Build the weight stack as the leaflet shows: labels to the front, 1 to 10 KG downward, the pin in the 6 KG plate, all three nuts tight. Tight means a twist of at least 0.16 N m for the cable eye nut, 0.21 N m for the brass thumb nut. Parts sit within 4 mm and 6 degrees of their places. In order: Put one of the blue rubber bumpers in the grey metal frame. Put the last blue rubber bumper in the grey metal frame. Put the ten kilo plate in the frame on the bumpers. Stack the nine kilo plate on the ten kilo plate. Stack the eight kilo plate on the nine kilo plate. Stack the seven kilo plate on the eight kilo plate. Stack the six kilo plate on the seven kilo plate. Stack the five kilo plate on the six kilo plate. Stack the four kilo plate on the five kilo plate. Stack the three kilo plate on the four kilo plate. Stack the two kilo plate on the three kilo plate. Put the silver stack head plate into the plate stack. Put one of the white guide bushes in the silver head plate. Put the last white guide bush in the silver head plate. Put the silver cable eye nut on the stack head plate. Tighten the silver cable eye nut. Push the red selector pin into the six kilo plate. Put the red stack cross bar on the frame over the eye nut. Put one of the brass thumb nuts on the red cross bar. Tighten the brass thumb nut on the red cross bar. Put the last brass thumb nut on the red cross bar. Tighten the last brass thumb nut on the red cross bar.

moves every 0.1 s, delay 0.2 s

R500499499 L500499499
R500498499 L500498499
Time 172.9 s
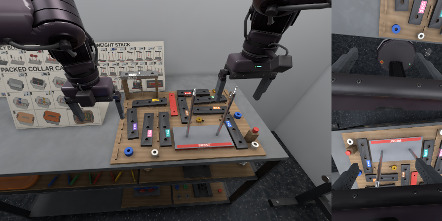C544 R553570334500600500400500495110e592496268 L452583329500600500600500506110e403503271

R500494499e498494502 L500494499e501495502
R500488498e499488502 L500488499e501488502
R500483498e499483503 L500483498e501483502
R500478499e498480503 L500479498e501480502
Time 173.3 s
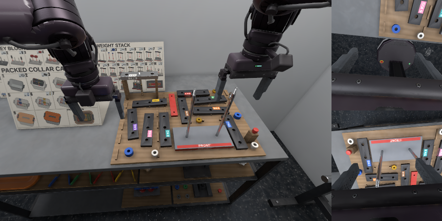C544 R553570334500600500400500495110e592497268 L452583329500600500600500506110e403504271

R499474499e496477502 L500474499e502478501
R499474499e496477501 L500473499e503478501
R500477498e497479502 L500477498e502479501
R500480498e498480502 L500480499e502480502
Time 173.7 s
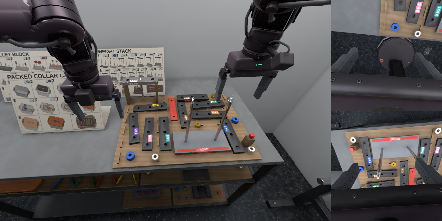C544 R553568334500600500400500495110e591496268 L452581329500600500600500506110e404503271

R500480499e498480502 L499480499e501480502
R500479499e498480503 L499479499e501480502
R500478499e498480503 L500479499e501480502
R500480498e499481503 L500481498e501481502
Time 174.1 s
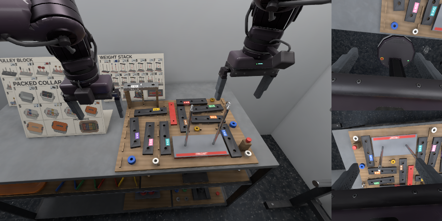C544 R553568334500600500400500495110e591496267 L452581329500600500600500506110e403503271

R500481498e499481502 L500481498e501481502
R500480499e498480502 L500480499e502481502
R500480499e498480503 L500479499e502481502
R500481499e498481503 L500480499e501481502
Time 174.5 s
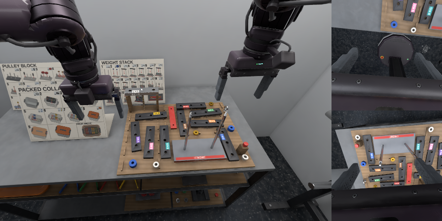C544 R553568334500600500400500495110e591496267 L452581329500600500600500506110e404503271

R500481498e498481503 L500481499e501481502
R500479498e498480502 L500480498e501481502
R499479498e498480502 L500479498e501480502
R500481499e498481503 L500481498e501480502
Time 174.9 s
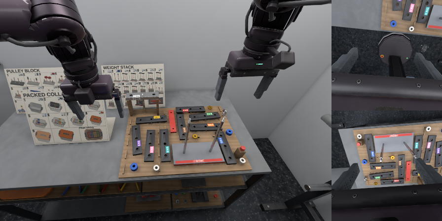C544 R553568334500600500400500495110e591496267 L452581328500600500600500506110e403503271

R500485499e500482504 L499485499e501482503
R500490499e501487504 L499490499e500487504
R500495499 L500495499
hold
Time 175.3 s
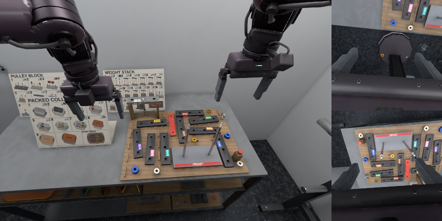C544 R553570334500600500400500495110e592496268 L452583328500600500600500506110e403503271

hold
hold
hold
hold
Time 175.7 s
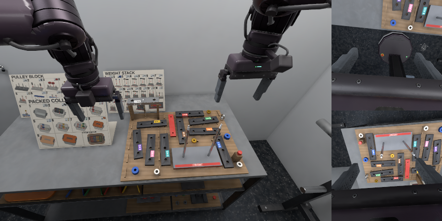C544 R553570334500600500400500495110e592496268 L452583328500600500600500506110e403503271

hold
R502498499501501500500
R505496499
R509495498501502500500
R512493498502503500500
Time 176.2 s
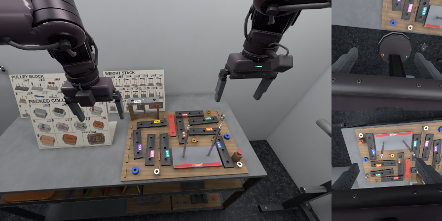C544 R554570334500600501400500495110e593496267 L452583328500600500600500506110e403503271

R515492497503503500500e504497490
R518491497503504500500e504496487
R520490496503505501500e506498486
R522489495504505501500e507500485
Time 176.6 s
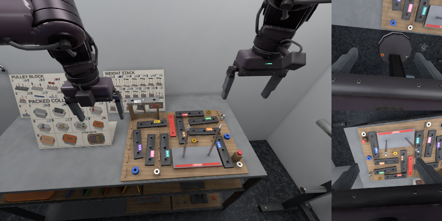C544 R559567334500600503400500499110e595496263 L452583328500600500600500506110e403503271

R524489495504505501500e508501483
R525489493504506501500e509501482
R526489491504507502500e510502480
R527490490504507503500e511504479
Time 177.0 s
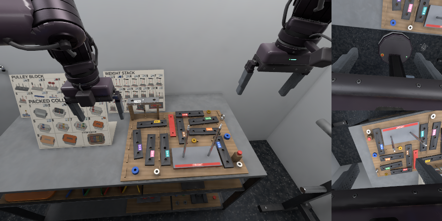C544 R570562332498600510400498508110e600496253 L452583329500600500600500506110e403503271

R527492489504506503500e512507478
R527493487504506503500e513509477
R526495486504506504500e513511477
R524497486504506505500e513513477
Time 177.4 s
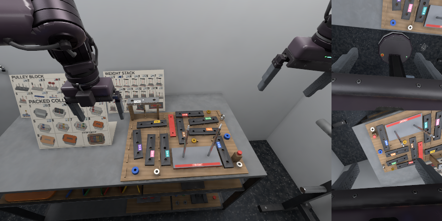C544 R582559328495599516402492518110e606500241 L452583329500600500600500506110e403503271

R522500485504505506500e514515477
R519502485504505507500e514518478
R516504486504504507500e514521480
R513507487504503507500e514523483
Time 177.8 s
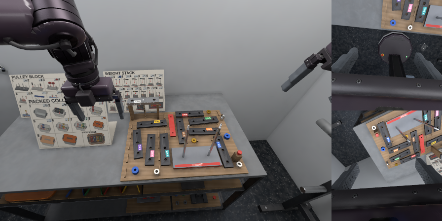C544 R592558322489597523404483524110e611505233 L452583329500600500600500506110e403503271

R509509488503501508500e514524485
R507513491504498508500e514527489
R506519496505494507500e515531493
R504523500506490506500e515534499
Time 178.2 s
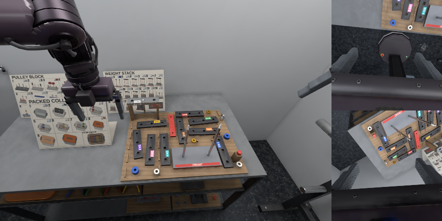C544 R599562317477592530409468526110e619520222 L452583329500600500600500506110e403503272

R499524503506488505500e514534503
R493524505506487504500e512532507
R487523507506486504500e511531511
R482522509507484503500e510531516
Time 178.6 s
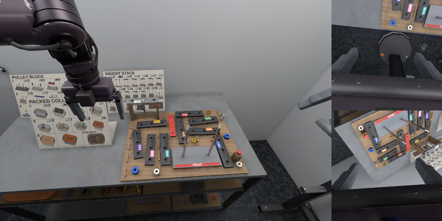C544 R600573318463587534410458508110e624535222 L451583329500600500600500506110e403503272

R479521511508483501500e508528519
R475519512508482500500e506523522
R473517512508481499500e505521525
R472515512508481498500e503517527
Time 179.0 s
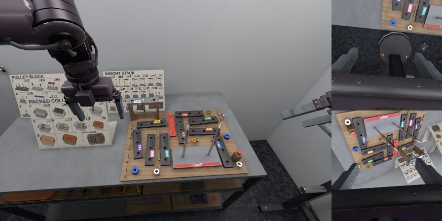C544 R592583323451581532413456480110e628547229 L451583329500600500600500506110e403503272

R471512511508481497500e501512528
R471510510508481495500e500508529
R472509509508481494500e499504528
R474507508508481494500
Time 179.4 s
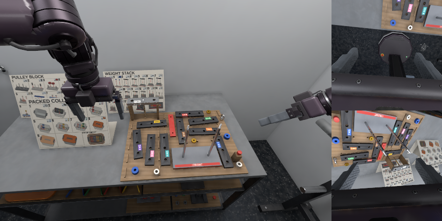C544 R580590329446580526422463450110e629553241 L451583329500600500600500506110e403503271

R477506507508482493500
R480505506508483492500e496495523 Le501500502
R483504505508483491500e495490521
R484502506509482490500e493486522
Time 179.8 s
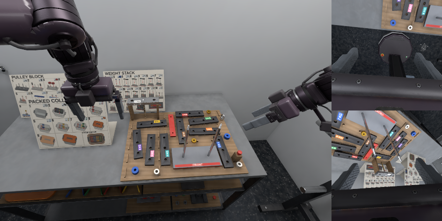C544 R569593333448583520436478426110e628553251 L452583329500600500600500506110e403503271

R488502505508484490500e493487520
R492502504506487490500e495487516
R495501504506488490500e494484514
R497500503506489491500e494484511
